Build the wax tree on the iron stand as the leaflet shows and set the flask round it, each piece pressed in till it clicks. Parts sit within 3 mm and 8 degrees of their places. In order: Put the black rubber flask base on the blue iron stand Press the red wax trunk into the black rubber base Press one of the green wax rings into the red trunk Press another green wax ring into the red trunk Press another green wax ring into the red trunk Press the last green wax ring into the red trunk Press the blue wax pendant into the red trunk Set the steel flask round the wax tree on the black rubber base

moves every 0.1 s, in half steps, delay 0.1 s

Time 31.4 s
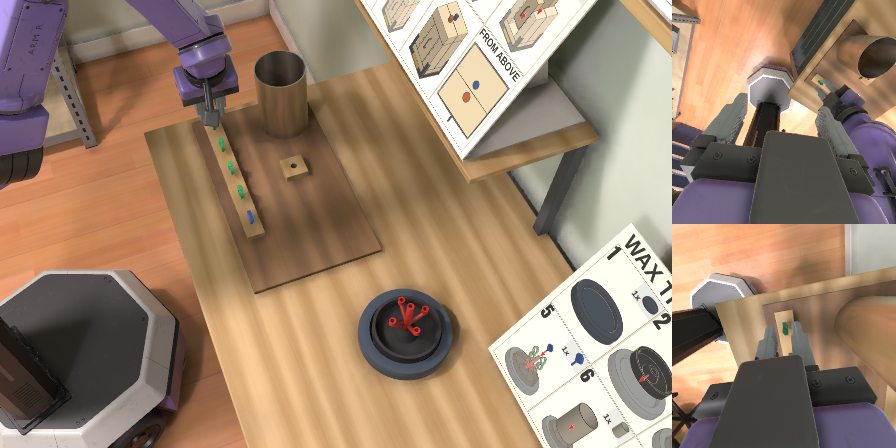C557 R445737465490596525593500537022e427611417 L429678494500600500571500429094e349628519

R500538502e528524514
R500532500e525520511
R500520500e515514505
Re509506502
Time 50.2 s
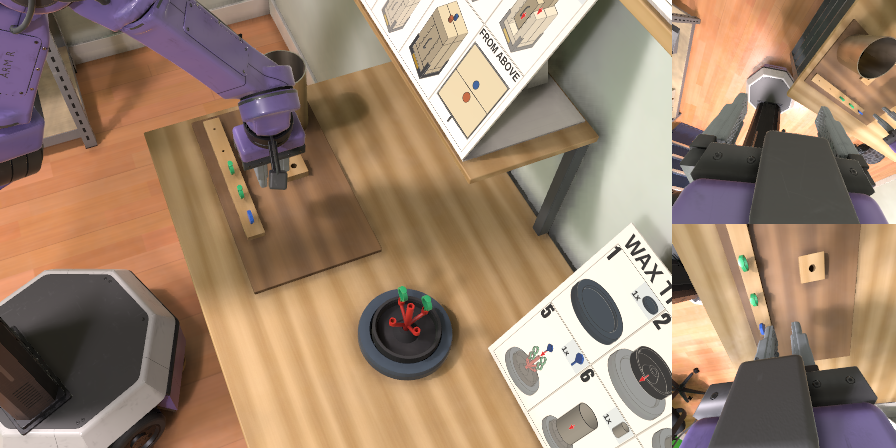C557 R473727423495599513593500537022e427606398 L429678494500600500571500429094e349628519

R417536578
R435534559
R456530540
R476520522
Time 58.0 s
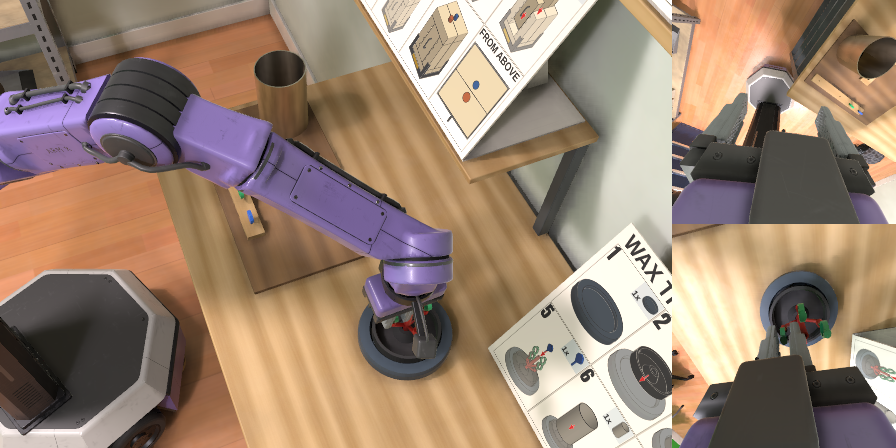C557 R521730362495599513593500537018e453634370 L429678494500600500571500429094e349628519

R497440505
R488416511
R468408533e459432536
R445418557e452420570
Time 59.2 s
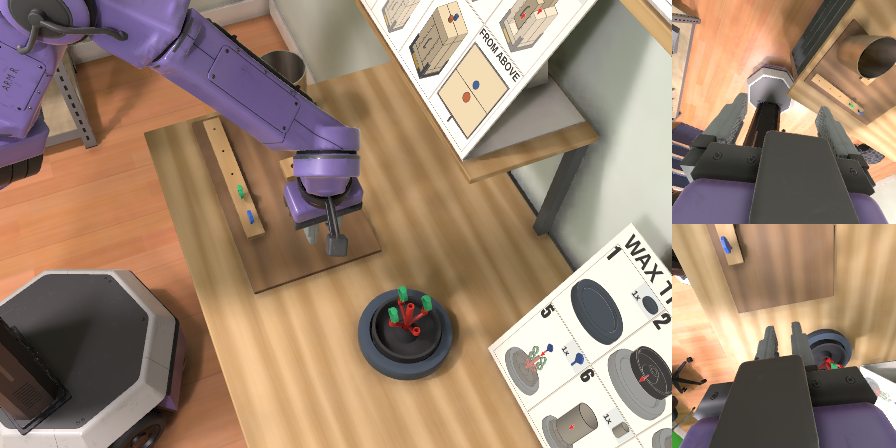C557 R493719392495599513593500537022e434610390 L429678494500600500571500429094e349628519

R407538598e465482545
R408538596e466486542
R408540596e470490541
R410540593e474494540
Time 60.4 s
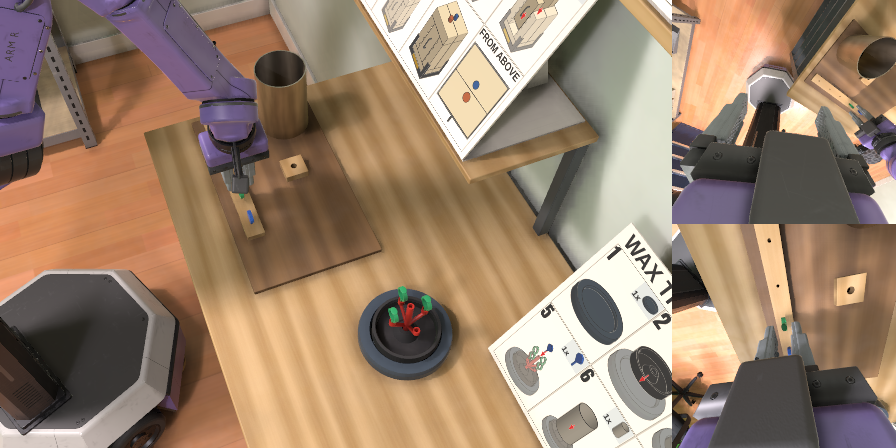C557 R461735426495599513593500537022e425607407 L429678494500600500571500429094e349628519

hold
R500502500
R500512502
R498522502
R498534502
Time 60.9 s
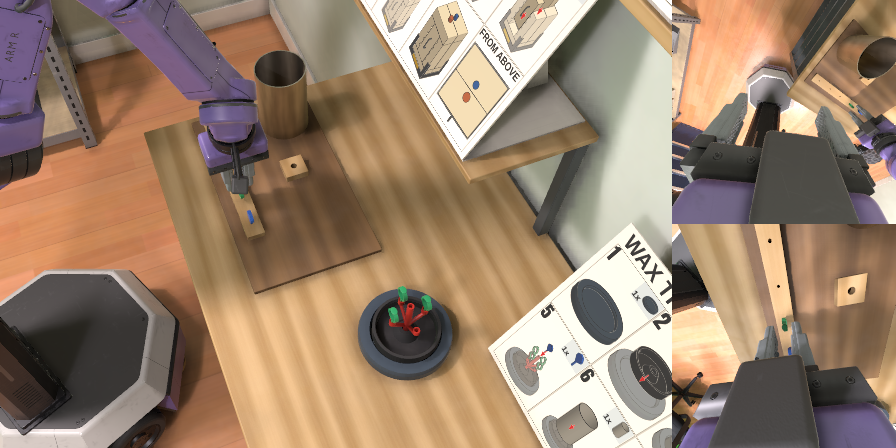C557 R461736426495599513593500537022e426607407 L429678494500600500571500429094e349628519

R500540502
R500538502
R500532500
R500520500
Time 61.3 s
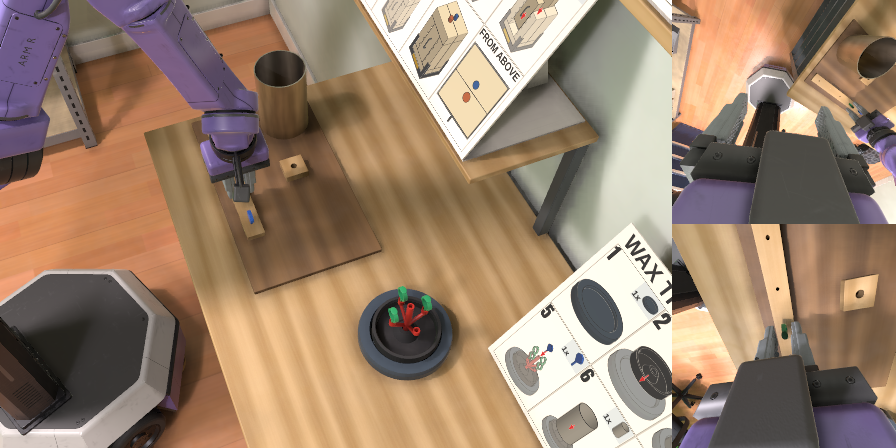C557 R461742426494599513593500537022e432611408 L429678494500600500571500429094e349628519

R500510500
hold
R500500500500500500478
hold
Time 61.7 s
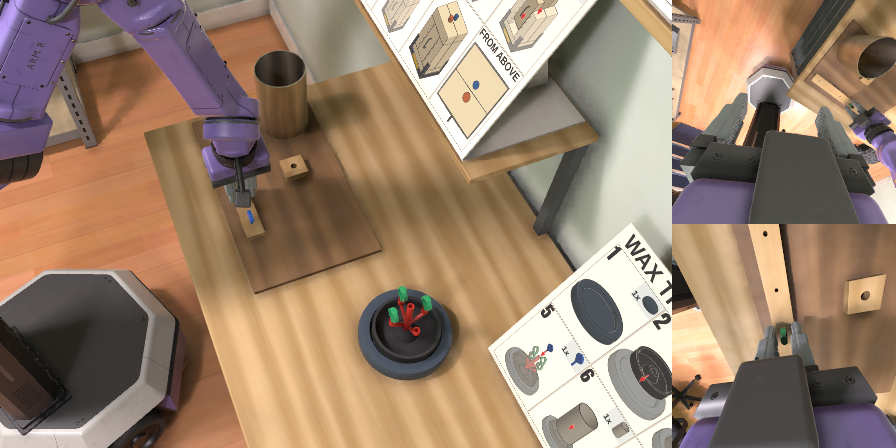C557 R461745426495599513593500537022e434612408 L429678494500600500571500429094e349628519

R500500500
hold
R498498500
R498486500
R500470500
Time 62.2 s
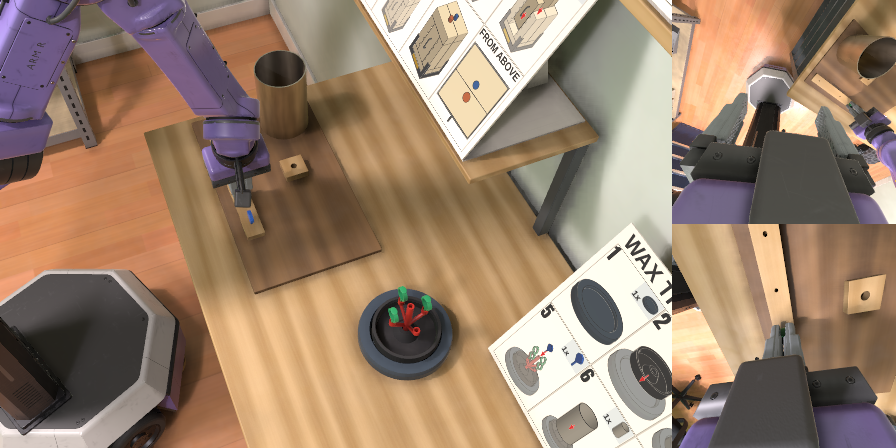C557 R461745426494599513593500537007e434612408 L429678494500600500571500429094e349628519

R505448495e451470502
R514430487
R535426464
R559432440
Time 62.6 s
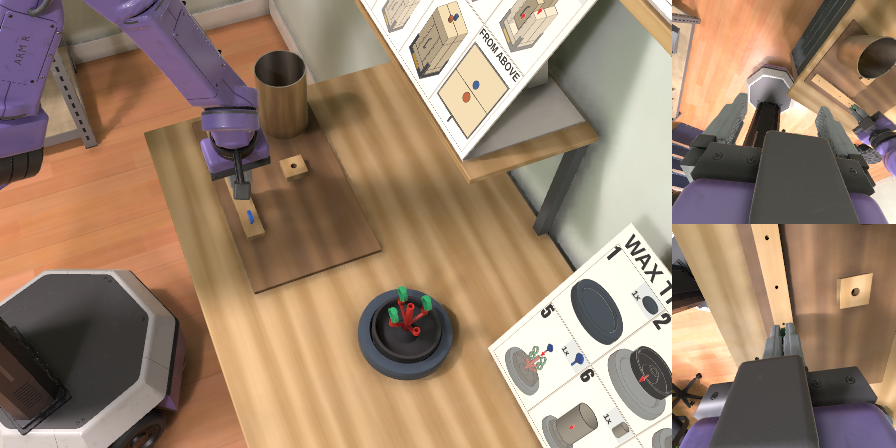C557 R462737425495599513593500537007e428608407 L429678494500600500571500429094e349628519

R579448419
R591464409e523504464
R596472403e536512466
R596476403e541518464
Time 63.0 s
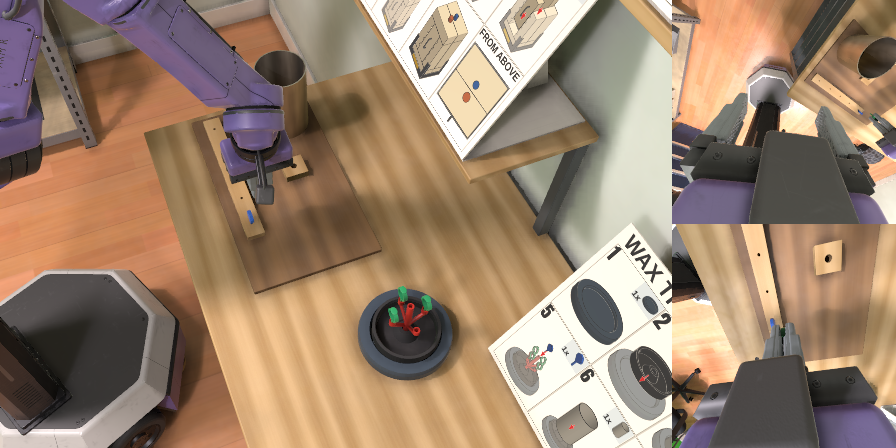C557 R473728414494599514593500537007e426606401 L429678494500600500571500429094e349628519

R594476404e542520460
R594476404e544524460
R595476401e546528457
R596476403e548532457
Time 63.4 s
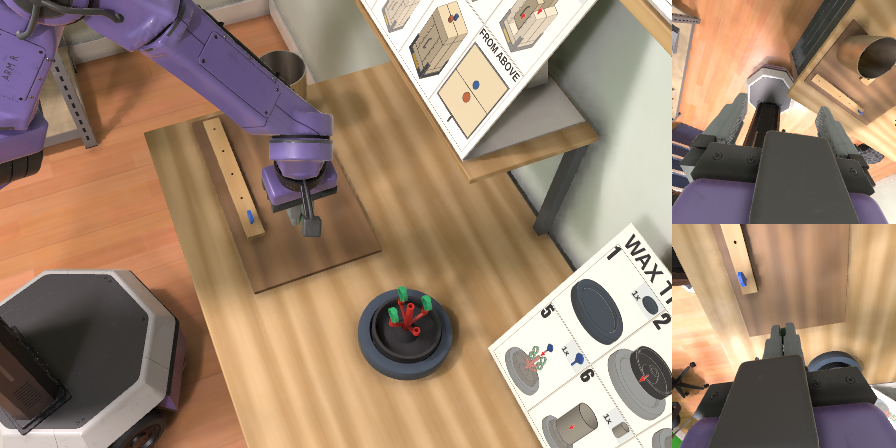C557 R489723399494599514593500537007e433609395 L429678494500600500571500429094e349628519

R596476403e547538455
R594476404e549542454
R594476404e549548452
R594476404e551554450
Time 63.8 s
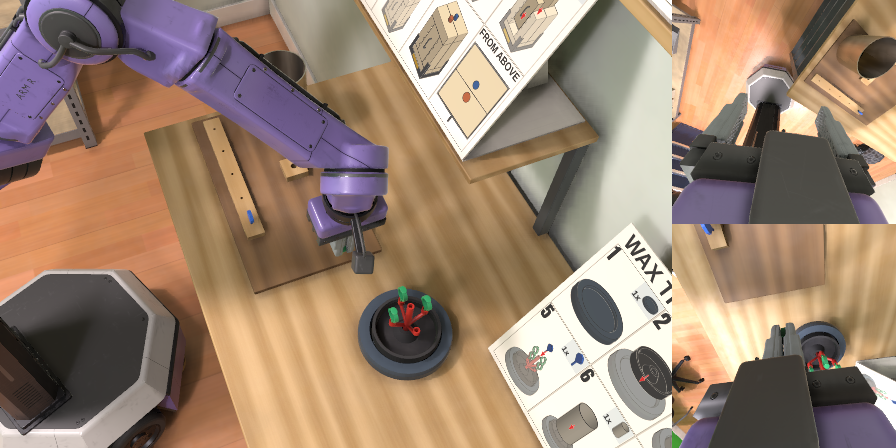C557 R505719383494599513593501537007e441615387 L429678494500600500571500429094e349628519

R594478404e552564450
R592482406e552574450
R583502419
R566524435
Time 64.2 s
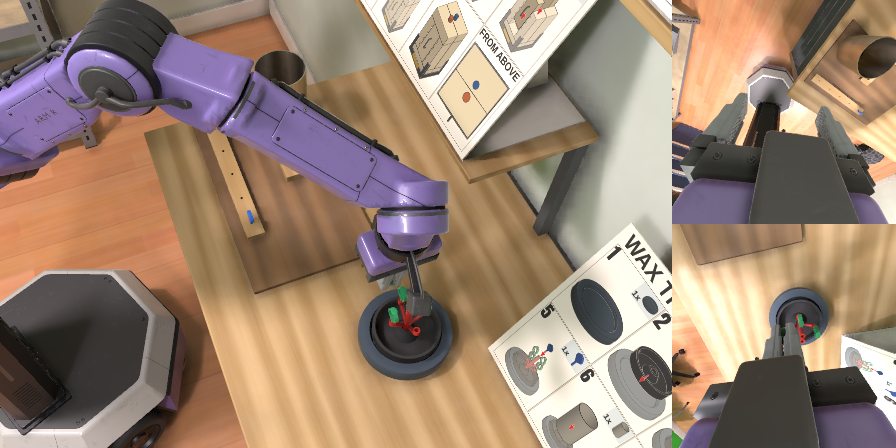C557 R520715367494599513593501537007e450626379 L429678494500600500571500429094e349627519

R542538458
R522538479
R509526494
hold
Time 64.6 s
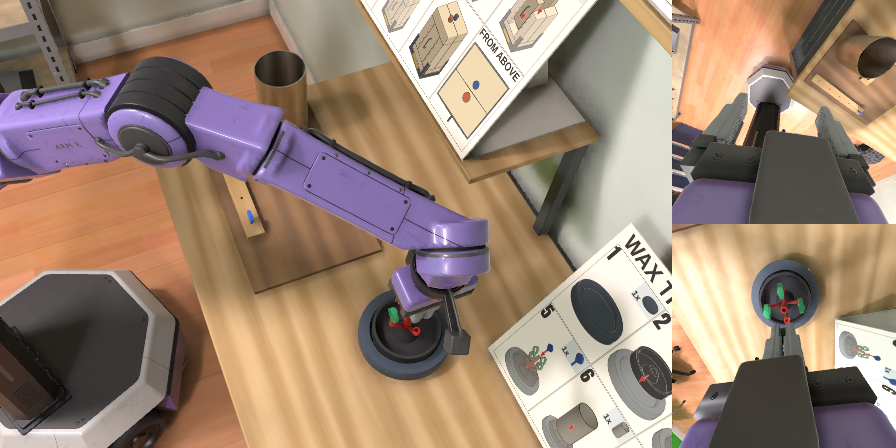C557 R529720358494599513593501537007e456637373 L429678494500600500571500429094e349627519

hold
hold
hold
R500512502
R500524502
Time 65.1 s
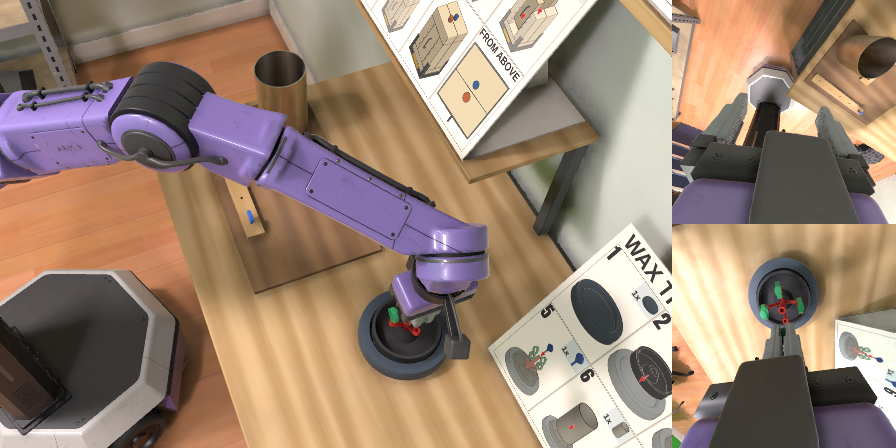C557 R529722358494599513593500537007e457638373 L429678494500600500571500429094e349627519

R500534502
R500534500
R500530500
R500524502
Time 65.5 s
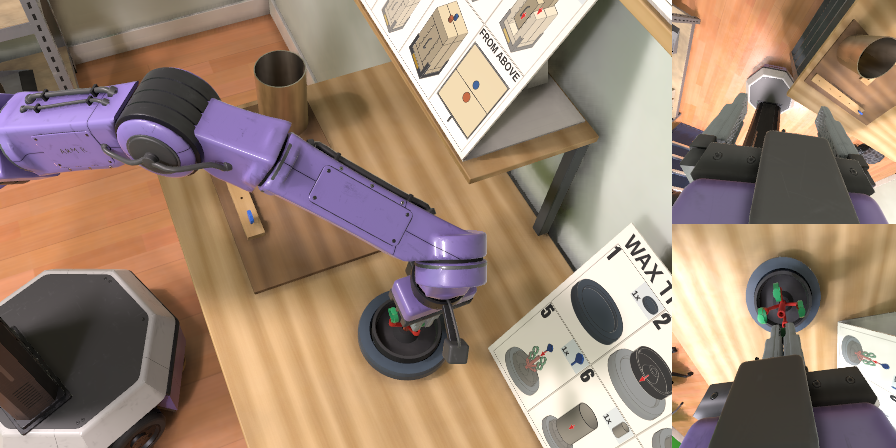C557 R529726358494599513593501537007e458641373 L429678494500600500571500429094e349627519

R500520502
R500518500
R500512500
hold
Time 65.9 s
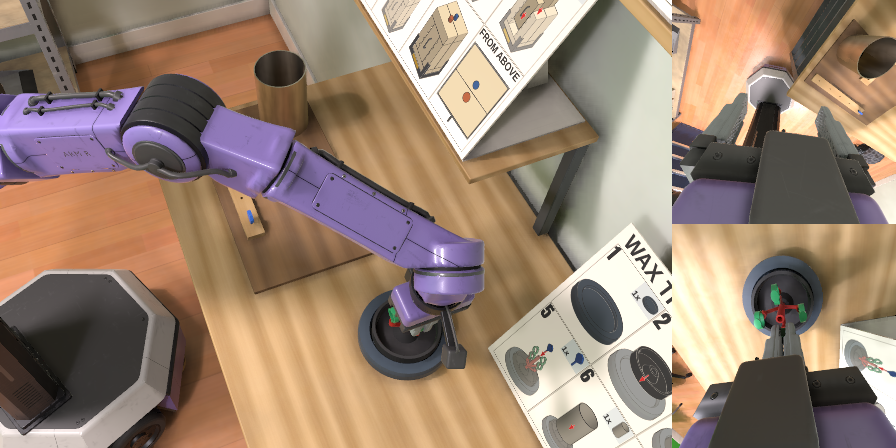C557 R530730358494599513593500537007e459642373 L429678494500600500571500429094e349627519

hold
hold
R502502500500500500500
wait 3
R500500500
hold
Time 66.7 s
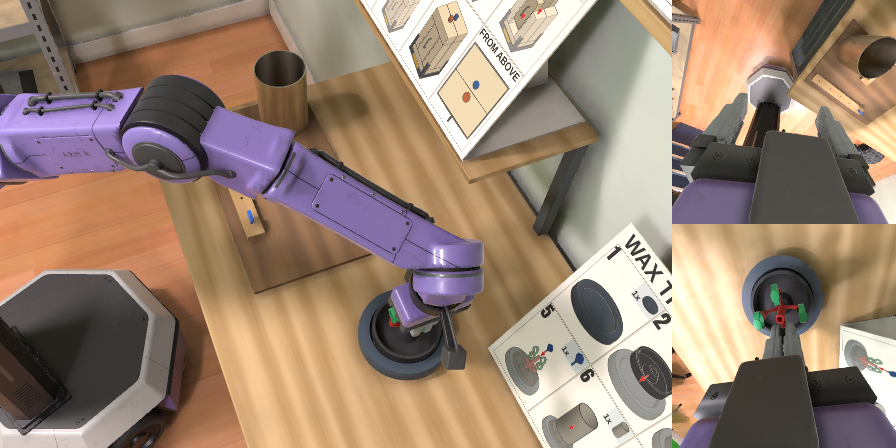C557 R530730358495599513593500537007e459643373 L429678494500600500571500429094e349627519

hold
hold
R500500500500500500515
R500500500500500500511
hold
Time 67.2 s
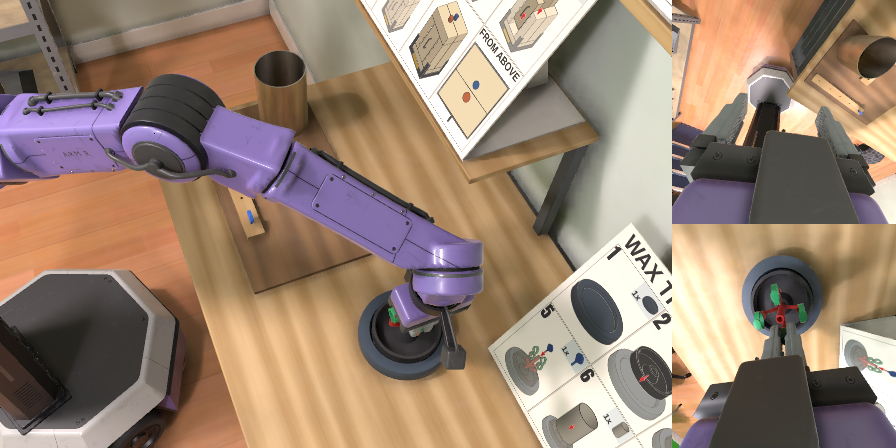C557 R530730358495599513593500537022e459642373 L429678494500600500571500429094e349627519

R500494500
R498484500
R498460500
R495430503
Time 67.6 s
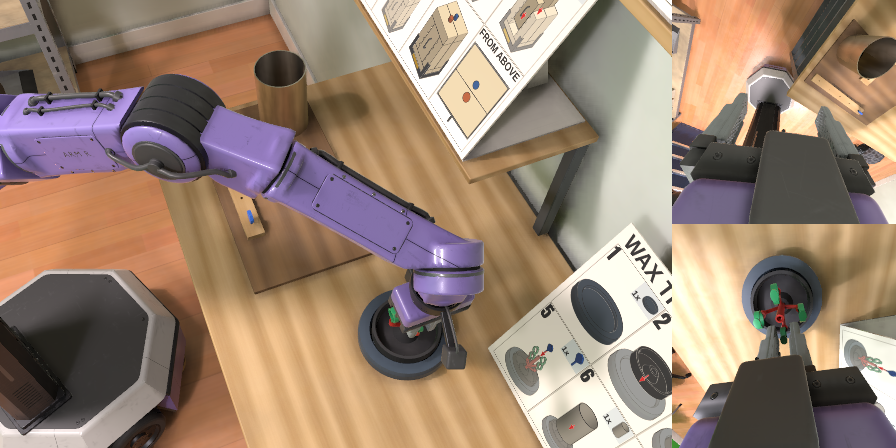C557 R530730358495599513593500537018e458642373 L429678494500600500571500429094e349627519

R480412519
R457408538
R433432558
R414464574500500502504
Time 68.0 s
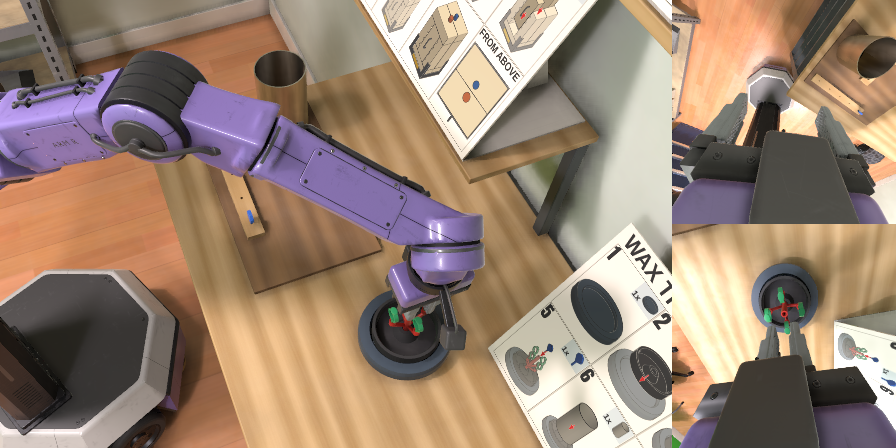C557 R527717361495599513593500537018e454633374 L429678494500600500571500429094e349627519

R403498581e440418552
R400522585e444432553
R400534585
R398538586
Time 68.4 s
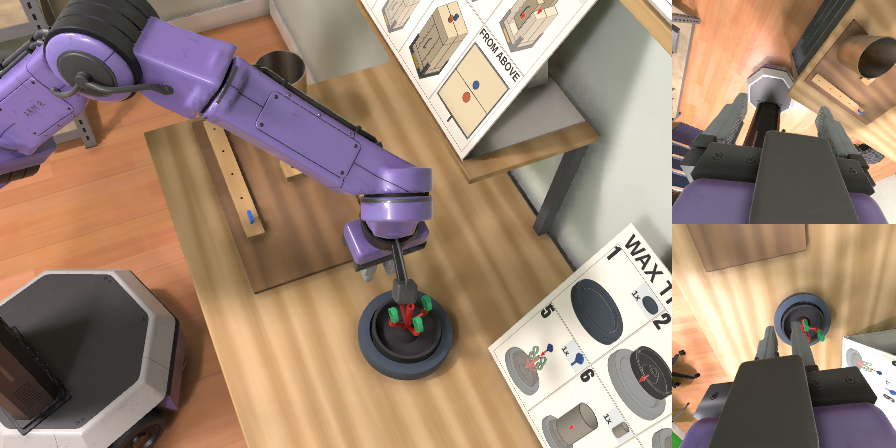C557 R513714373495599513593500537022e444618382 L429678494500600500571500429094e349627519

R398538586
R398538586500500500500
R400540585e458472544
R402540585
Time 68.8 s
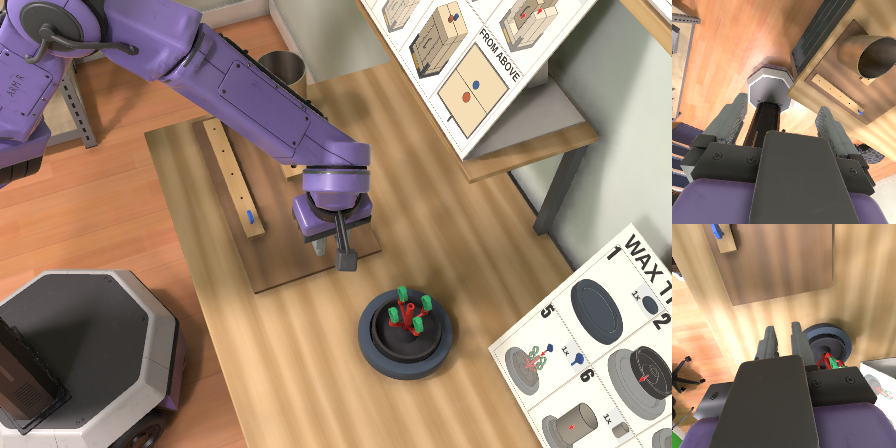C557 R496721387495599513593500537022e436611388 L429678494500600500571500429094e349627519

R402540585
R401540583
R406540578
R415540570
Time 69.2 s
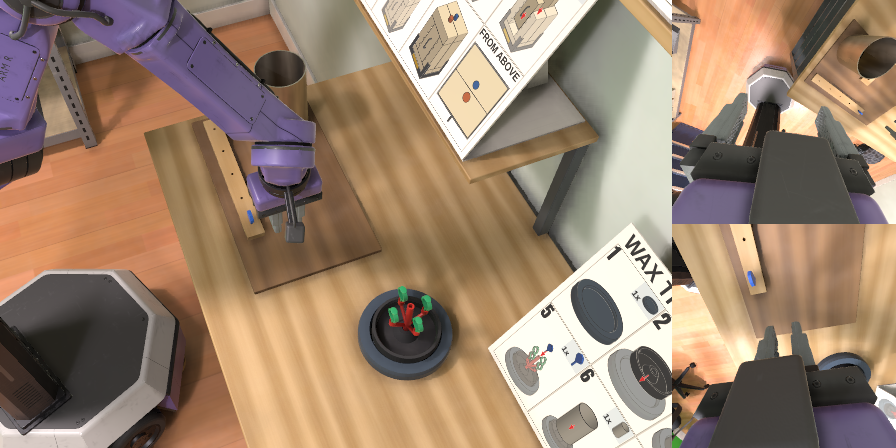C557 R480727401495599513593500537022e430607395 L429678494500600500571500429094e349628519

R433536558
R454534541500500502500
R473526524
hold
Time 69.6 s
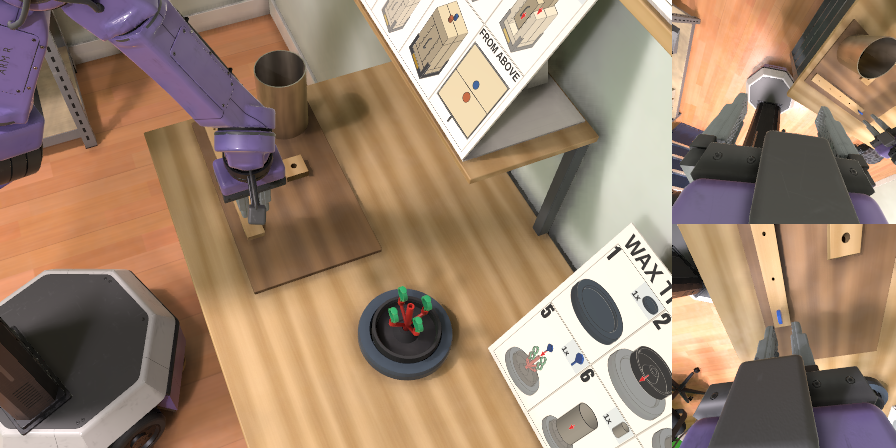C557 R468734412495599513593500537022e428607399 L429678494500600500571500429094e349628519

hold
hold
R498500500
R500510500
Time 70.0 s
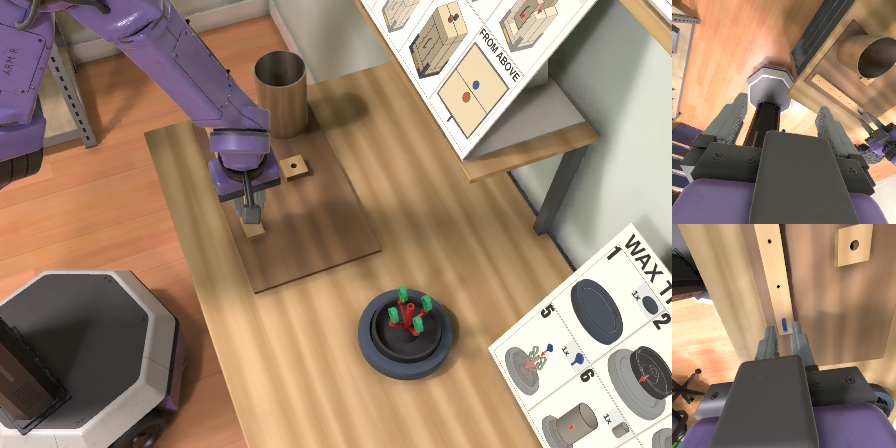C557 R466736413495599513593500537022e429607399 L429678494500600500571500429094e349628519

R500522500e520512506
R500534500
R500540500
R500538500
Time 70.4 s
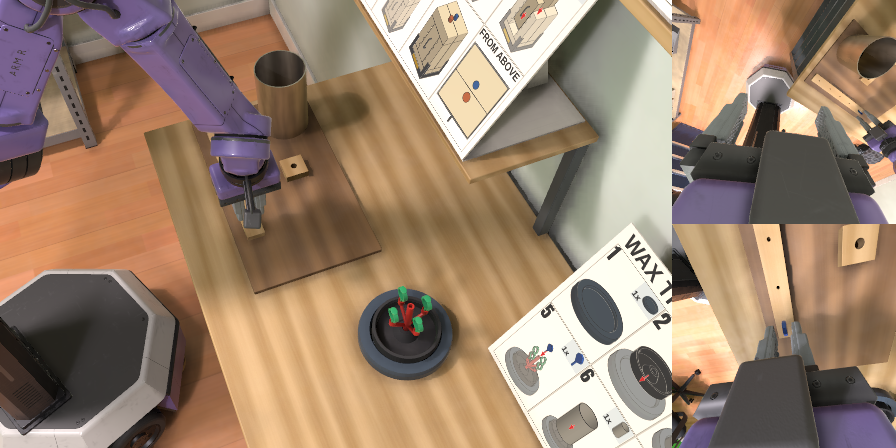C557 R466739413494599513593500537022e432609400 L429678494500600500571500429094e349628519

R500532500
R498520500
hold
hold
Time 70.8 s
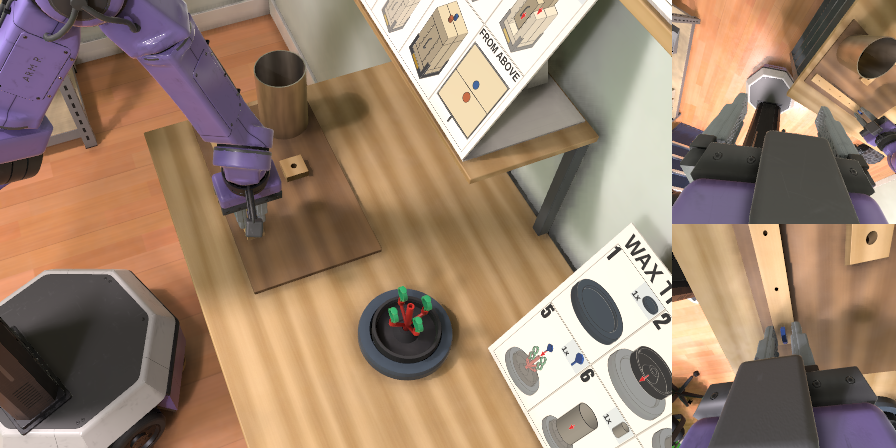C557 R466744413494599513593500537022e437612399 L429678494500600500571500429094e349628519

R500500500500500500478
R500500500
hold
hold
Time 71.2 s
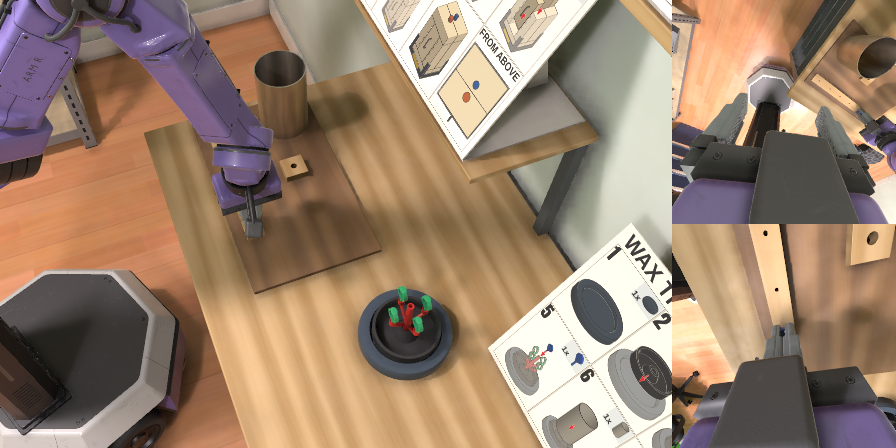C557 R466744413494599513593500537005e437613399 L429678494500600500571500429094e349628519

R500498500
R500486500
R503470497
R521454483
R543444464
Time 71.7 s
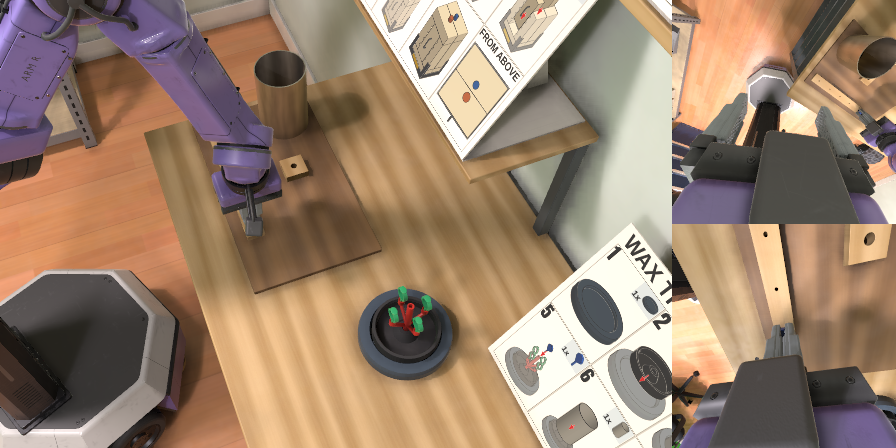C557 R466743413494599513593500537005e435611399 L429678494500600500571500429094e349628519

R569442442
R591444427e501498477
R603450416e515508474
R606454413e527516472
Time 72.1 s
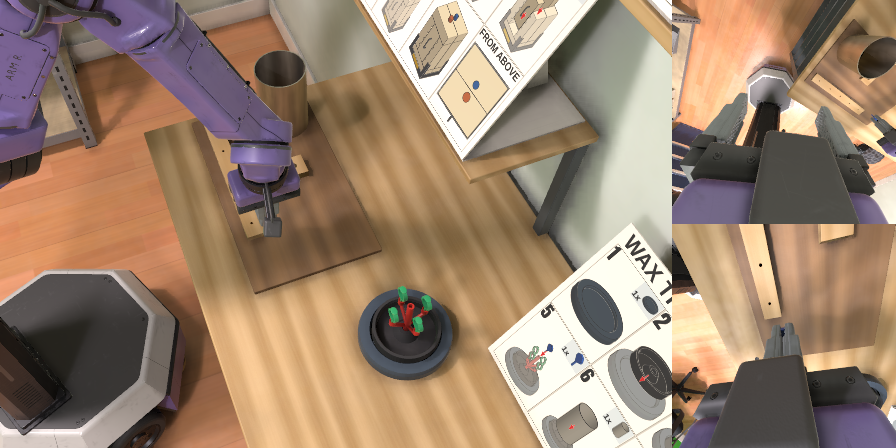C557 R475733406495599514593500537005e432609396 L429678494500600500571500429094e349628519

R608456411e534522466
R608456411e537526463
R608456411e541532460
R608456411e542536460
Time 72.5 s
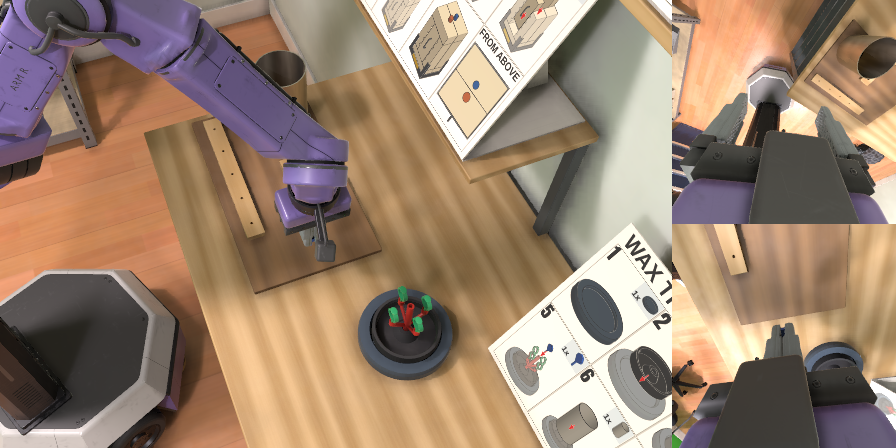C557 R493726391494599513593501537005e437612391 L429678494500600500571500429094e349627519

R608456411e546544457
R608458411e548552457
R603462416500500498500e550560456
R594470422
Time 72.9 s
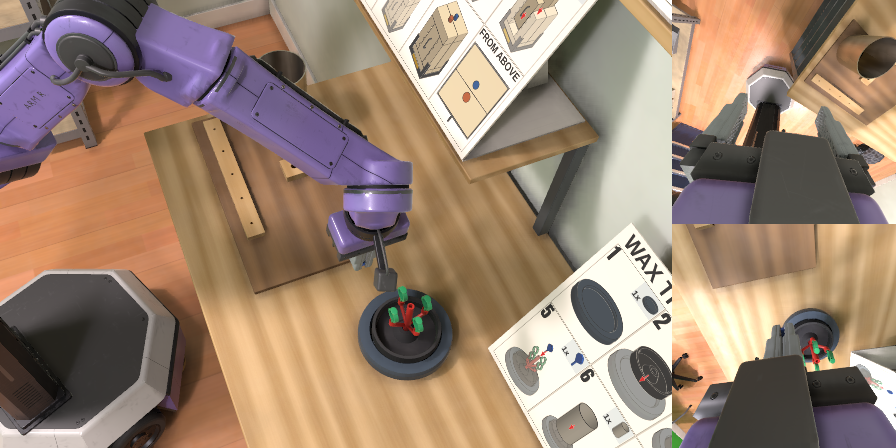C557 R512718377494599513593501537005e445619383 L429678494500600500571500429094e349627519

R575482439
R554496456
R530502477
R514502489
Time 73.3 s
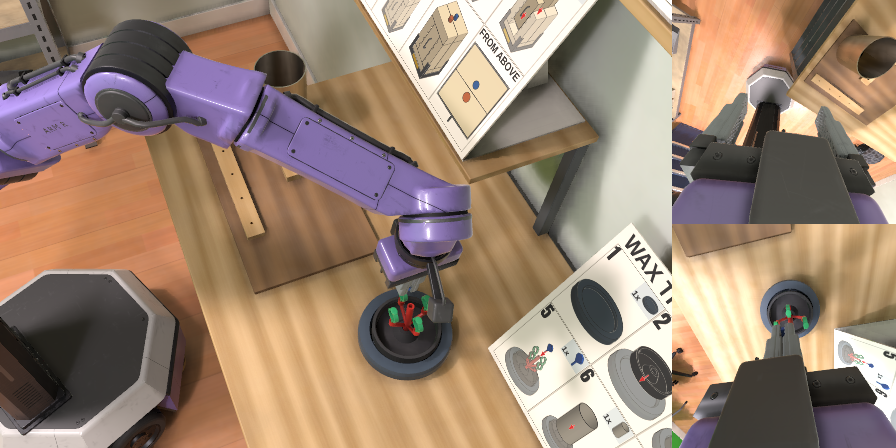C557 R525715365494599513593501537005e452629377 L429678494500600500571500429094e349628519

hold
hold
hold
hold
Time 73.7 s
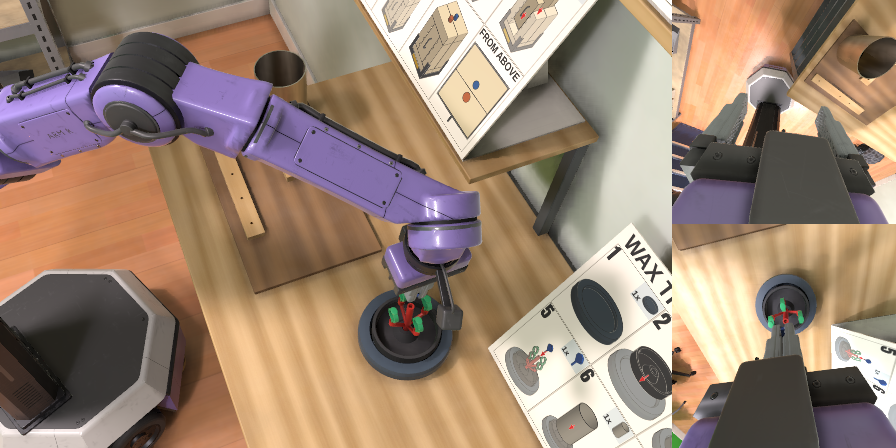C557 R527715364495599513593500537005e453631376 L429678494500600500571500429094e349627519

R500512502
R501524504
R500534502
R500534502
R500530500
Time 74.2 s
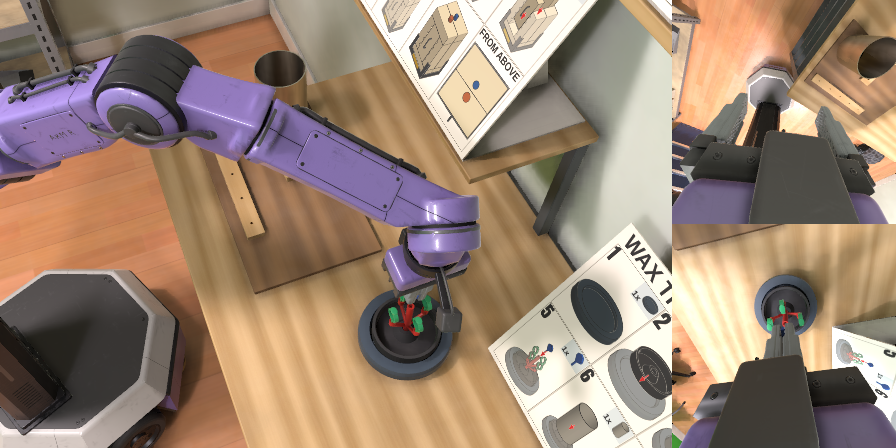C557 R527718364495599513593500537005e454633376 L429678494500600500571500429094e349627519

R500524500
R500522500
R500518500
R500514500
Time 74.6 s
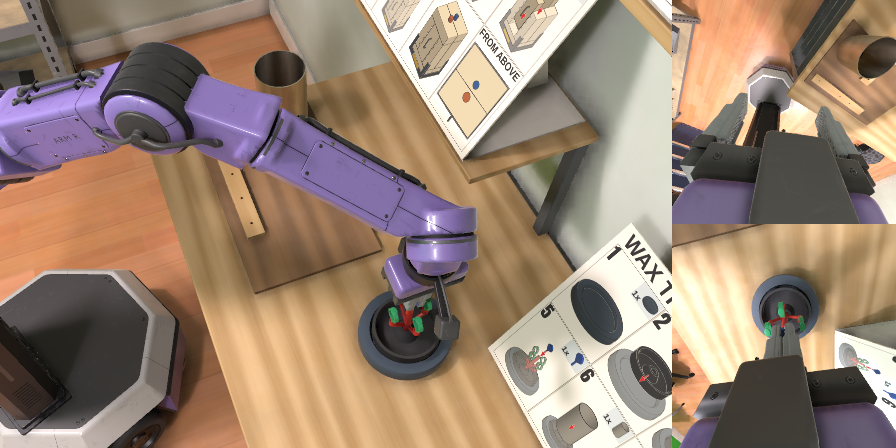C557 R527723364495599513593500537005e455635376 L429678494500600500571500429094e349627519

hold
hold
R500508500
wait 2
R502502500500500500500
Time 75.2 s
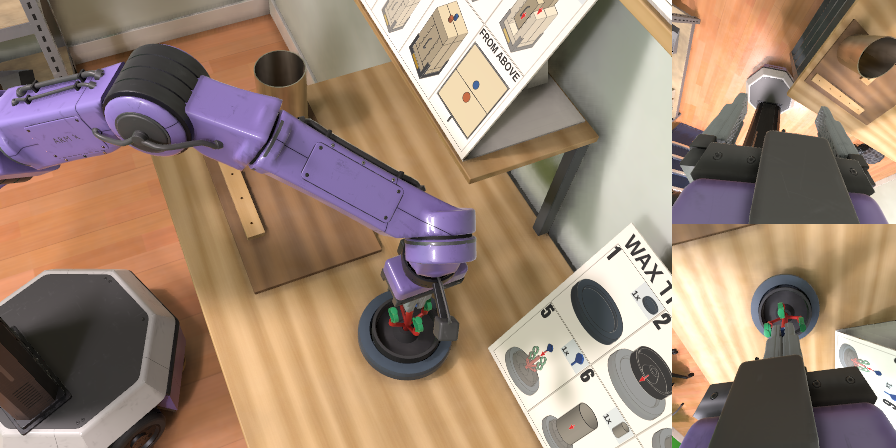C557 R527723364495599513593500537005e456635376 L429678494500600500571500429094e349628519

hold
hold
hold
R500500500
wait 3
R500500500500500500514
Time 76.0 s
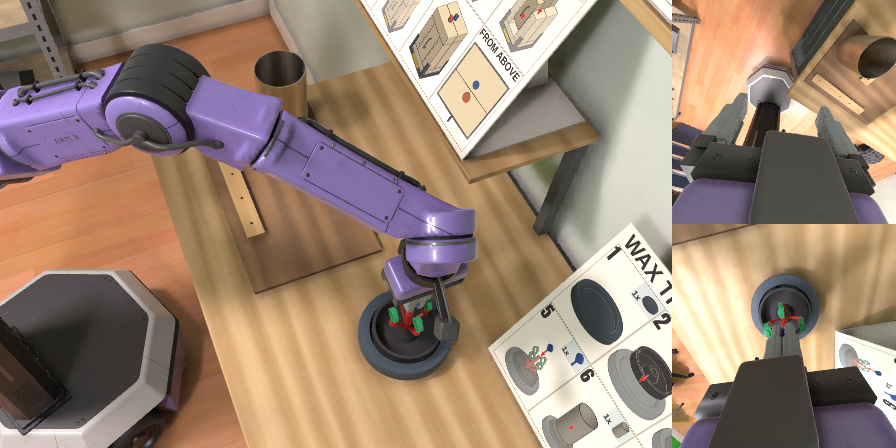C557 R527723364495599513593500537005e456635376 L429678494500600500571500429094e349628519

R500500500500500500513
hold
R500500500
R500498500
R500488500
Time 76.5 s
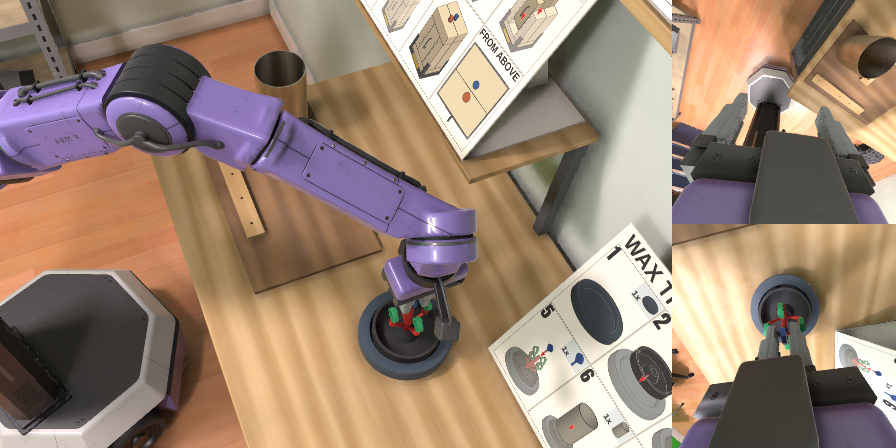C557 R527723364495599513593500537018e456635376 L429678494500600500571500429094e349627519

R495474505
R487456525
R474446551
R461452584498500498500
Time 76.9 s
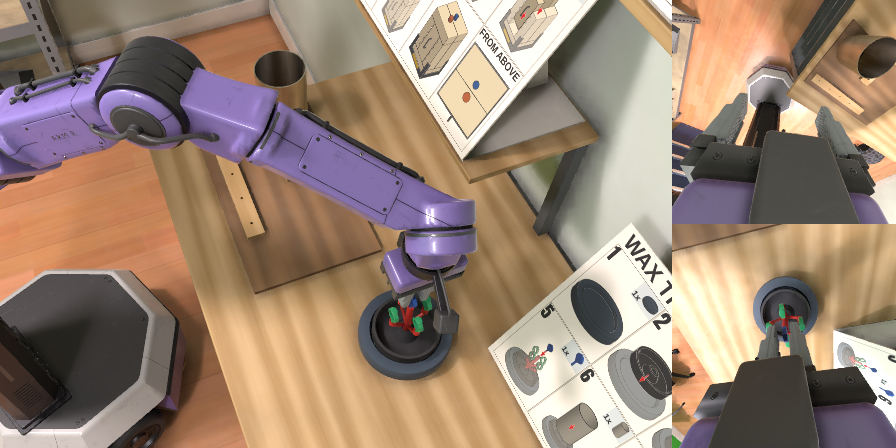C557 R526719366495599513593500537018e454633376 L429678494500600500571500429094e349628519

R450466609496500499540
R443480625494500499540
R440490630494500499540e454446582
R438494630496500499540e454454582
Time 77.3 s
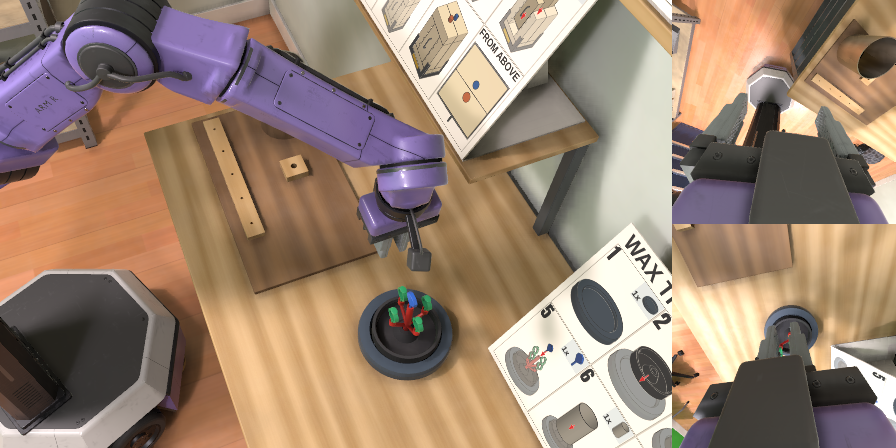C557 R518713384496599510593500537018e447622385 L429678494500600500571500429094e349627519

R438496630496500499540e453462578
R438494630498500500540e453468574
R438494630498500500536
R440494630498500500500
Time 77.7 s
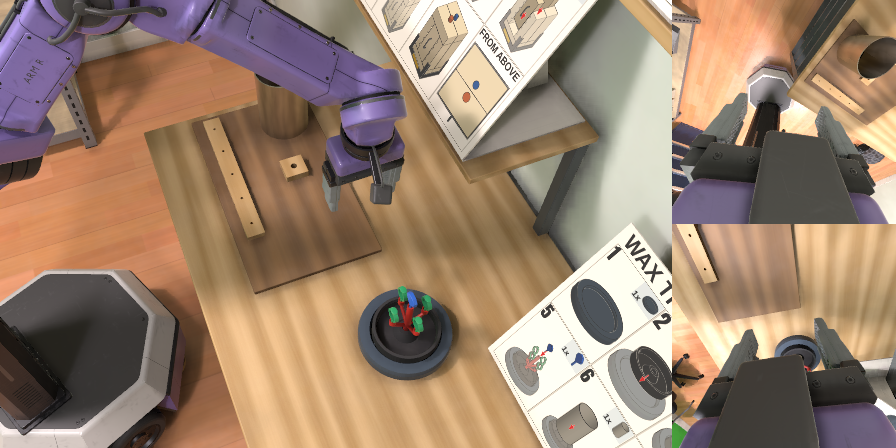C557 R508713405497600508593500537092e439614399 L429678494500600500571500429094e349628519

R440496630496500499500
R440496630
R439496632496500499500e450494572
R441494632e450500570
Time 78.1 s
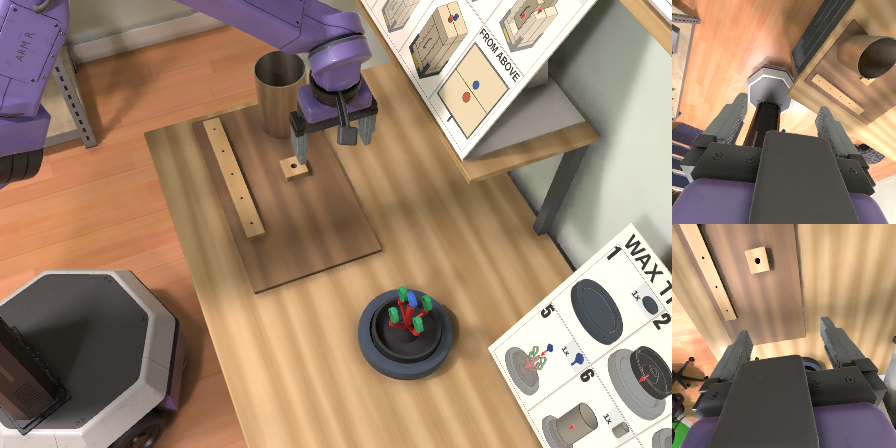C557 R498712427498600506593500537094e431611410 L429678494500600500571500429094e349627519

R440494630496500499500
R440494630
R440496630498500498500
R440496630498500498500
